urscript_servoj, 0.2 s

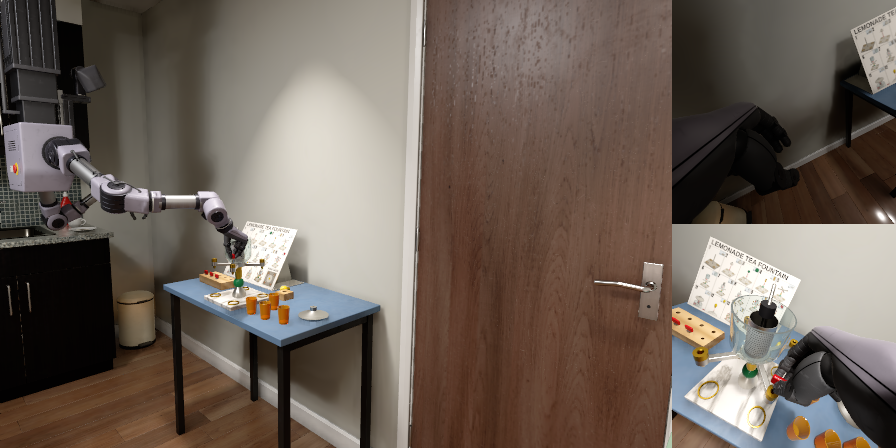R joints 8 63 70 91 -57 -23, 467 -637 216, 3 26 -97, 100 1 3, 2, tips 15 39 124, 21 56 125, 5 55 125, -12 43 56, -28 40 50. L joints 9 24 122 33 -87 18, 500 302 278, 1 -23 -97, -100 4 -3, 33, tips 15 -23 124, 23 -71 125, 5 -71 125, -11 -40 66, -27 -38 59. Torso joints 618. Base. Camera -449 -2038 557, 73 68 -13, 68 -73 1
servoj([0.1354, 1.1027, 1.2142, 1.5838, -0.9891, -0.4048]) # right
rq_move(250) # right
set_thumb([0.015, 0.039, 0.124]) # right
set_index([0.021, 0.056, 0.125]) # right
set_middle([0.005, 0.055, 0.125]) # right
set_ring([-0.012, 0.043, 0.056]) # right
set_little([-0.028, 0.040, 0.050]) # right
servoj([0.1624, 0.4164, 2.1269, 0.5682, -1.5268, 0.3209]) # left
rq_move(168) # left
set_thumb([0.015, -0.023, 0.124]) # left
set_index([0.023, -0.071, 0.125]) # left
set_middle([0.005, -0.071, 0.125]) # left
set_ring([-0.011, -0.040, 0.066]) # left
set_little([-0.027, -0.038, 0.059]) # left
set_torso([0.618])
set_base([0.000, 0.000, 0.0000])

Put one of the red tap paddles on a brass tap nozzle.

servoj([0.1398, 1.0899, 1.2028, 1.5786, -0.9913, -0.4214]) # right
rq_move(255) # right
set_thumb([0.017, 0.056, 0.118]) # right
set_index([0.020, 0.047, 0.122]) # right
set_middle([0.005, 0.047, 0.121]) # right
